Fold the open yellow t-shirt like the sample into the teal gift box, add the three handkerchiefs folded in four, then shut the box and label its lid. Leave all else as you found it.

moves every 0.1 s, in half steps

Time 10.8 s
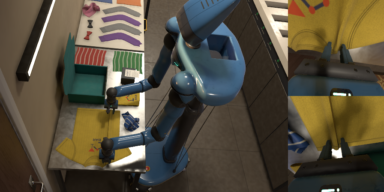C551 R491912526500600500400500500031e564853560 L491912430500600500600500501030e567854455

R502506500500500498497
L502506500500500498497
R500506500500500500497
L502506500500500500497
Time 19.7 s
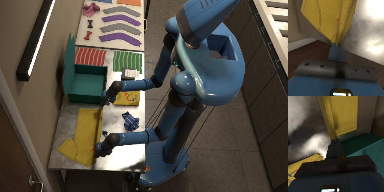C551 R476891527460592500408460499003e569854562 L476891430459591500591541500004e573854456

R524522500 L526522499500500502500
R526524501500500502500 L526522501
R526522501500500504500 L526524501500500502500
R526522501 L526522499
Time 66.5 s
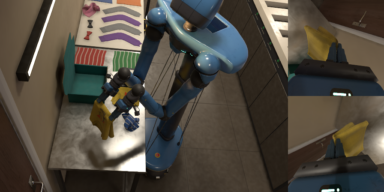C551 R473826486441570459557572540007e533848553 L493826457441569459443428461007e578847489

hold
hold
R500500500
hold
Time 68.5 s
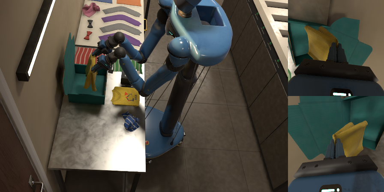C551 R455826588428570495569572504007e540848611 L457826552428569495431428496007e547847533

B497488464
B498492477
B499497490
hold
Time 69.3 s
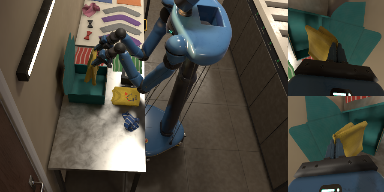C551 R456826597428570499570572500007e544848619 L456826562428569500431428500007e544847541

hold
hold
hold
hold
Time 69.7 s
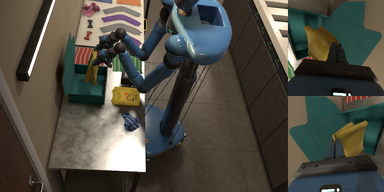C551 R456826598428570499570572500007e544848619 L456826562428569500431428500007e544847541

hold
hold
hold
hold
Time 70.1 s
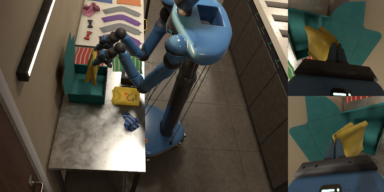C551 R456826598428570499570572500007e544848619 L456826562428569500431428500007e544847541

hold
hold
R492502499 L492504499
R482508500500500498500 L482508500500500498500
R472512501 L470512501
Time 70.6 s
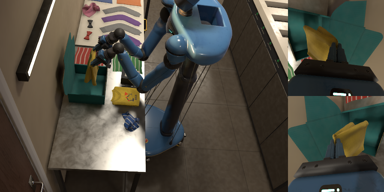C551 R454827598429570499570571501007e543847619 L454827562429570500430429500007e543847541

R464516501500502498500 L462516500500500498500
R460518500 L462518500500502496500
R462518500498500496500 L464518499
R466518501498500496500 L466518499500500498500
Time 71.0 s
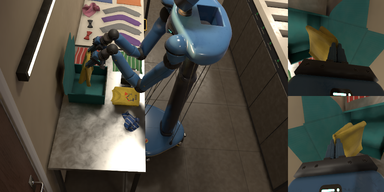C551 R445832598431572500572569500007e539846619 L445832562430572500428430500007e540846541

R470518501 L468518501500500496500
R472520499500500498500 L470520501
R472520499 L472520501500500498500
R472520501500502496500 L474520500
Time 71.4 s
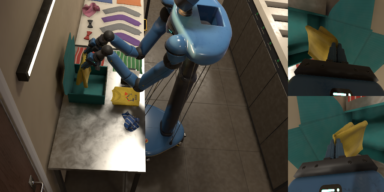C551 R438836598432573500573568500007e536844619 L438836562432573500427432500007e536844541

R474520502 L476520500500500496500
R478522500498500496500 L478522500
R480522500498500496500 L478522500498502496500
R482522500500500496500 L480522500498502496500
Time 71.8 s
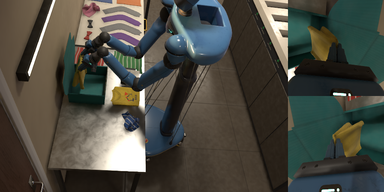C551 R433841598434576500576566500007e534843619 L433841562434575500425434500007e534843540

R482524500500500496500 L482522500500500496500
R482524500500500496500 L484524500501500494500
R484524500501500494500 L484526500501500494500
R484524500499500494500 L484526500500500496500
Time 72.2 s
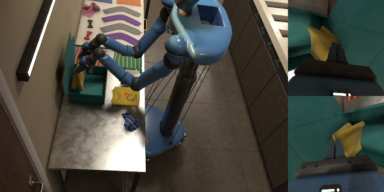C551 R429847598438578500578562500007e532842619 L429847562437578500422437500007e532842540

R484524500498500496500 L484524500498500496500
R488526499500500496500 L486526501499500494500
R490528499500500496500 L488526499
R490528499498500496500 L490526499500500496500
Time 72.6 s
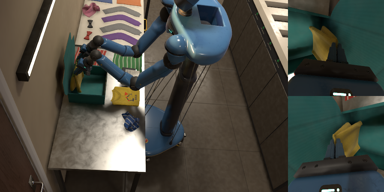C551 R426853598440580500580560500007e530841619 L426853562440580500420440500007e530841540

R490526501499500494500 L492526501501500494500
R492520501 L494522501
R496514502500500498500 L496516500500502498500
R500508500 L500508500
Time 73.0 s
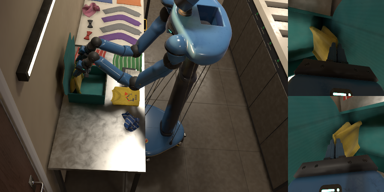C551 R424858598442582500582558500007e529840619 L424858562442582501418442500007e529840540

hold
hold
hold
hold
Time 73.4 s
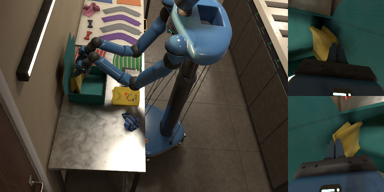C551 R425858598442582500582558500007e529840619 L425858562442582501418442500007e529840540

L500500500
hold
R502500502 L500500502
hold
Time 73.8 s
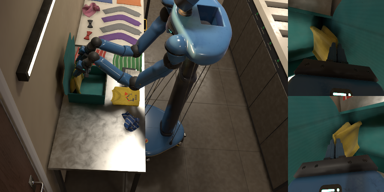C551 R425858598442582500582558500007e529841619 L424858562442582501418442500007e529840540

hold
R500498500
hold
hold
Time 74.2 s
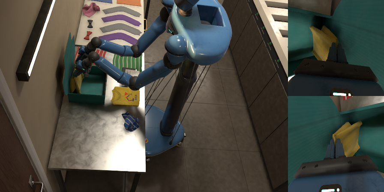C551 R425858598442582500582558500007e529841619 L424858563442582501418442500007e529840540

hold
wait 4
R500504500500500498500 L502504500500500498500
R502508500 L502508500
R502512500 L502512500
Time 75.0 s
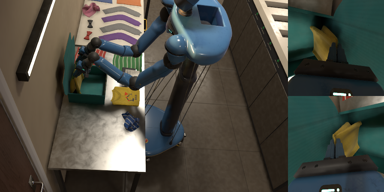C551 R425859598443582500582557500007e529840619 L425859563443582501418443500007e529840540

R504516500500500498500 L504516500500500498500
R506516501 L504516500498500496500
R508514501500500496500 L506514499
R512512499501500494500 L514512499500500496500
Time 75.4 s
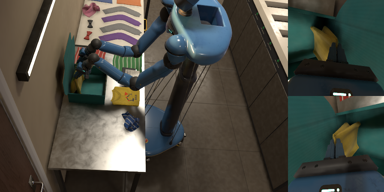C551 R426863598445584500584555500007e530841620 L426863562445583500417445500007e530841540

R520510498499500494500 L522510500501500494500
R528510499499502494500 L528508501501500492500
R534510501501502492500 L534510501501500492500
R536508499501500492500 L536510499499500494500
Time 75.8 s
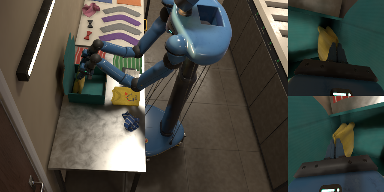C551 R432865598449586501586551500007e533843620 L432865563449586500414449500007e533842539

R538510500499500494500 L536510499499500494500
R536512499499500494500 L536512499501500492500
R534512499501500492500 L534514499501500492500
R532516499501500490500 L532516499499500492500
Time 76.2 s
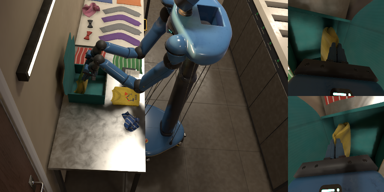C551 R440868598454589500589546500007e537845621 L440868563454589500411454500007e537845539

R530518499501500490500 L532518499499500490500
R532520501499500492500 L530518501501500490500
R532522501499500492500 L532522501501500490500
R530522501501500490500 L532522501499500492500
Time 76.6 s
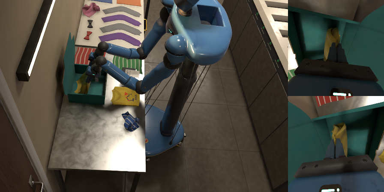C551 R447872598460592500592540500007e541847622 L447872563460592500408460500007e540846538

R532524499501500490500 L530524499499500490500
R530524499499500490500 L530526499501500490500
R528524499499500490497 L528524499501500490500
R526526500501500490500 L526524500499500490500
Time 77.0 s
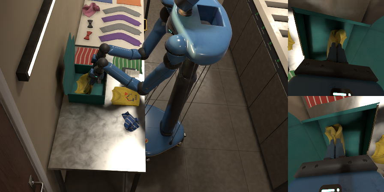C551 R453878598467594500594533500007e544848622 L453878562467594500406467500007e544848537

R524526500501500490500 L524526500499500490500
R522526500499500490500 L522526500501500490500
R522526500499500490500 L520526500501500490500
R520526500499500490500 L520526500499500490500
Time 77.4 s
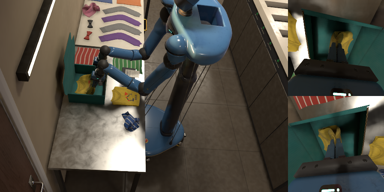C551 R458884598474596500596526500006e546849623 L458884563474596500404474500007e546849536

R520526500499500490500 L520528500499500490500
R520528500501500490500 L520528500501500490500
R518528500501500490500 L518528500501500490500
R516526500499500490500 L516526500499500490500
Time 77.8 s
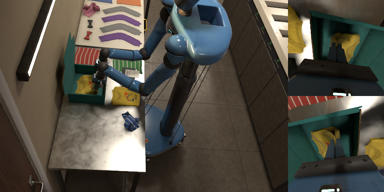C551 R462890598481598500598519500006e547849623 L462890563481598500402481500007e547849536

R516526500499500490500 L516526500499500490500
R514526501501500490500 L514526499501500490500
R512524501501500490500 L514526499501500490500
R510522499499500492500 L512522499501500492500
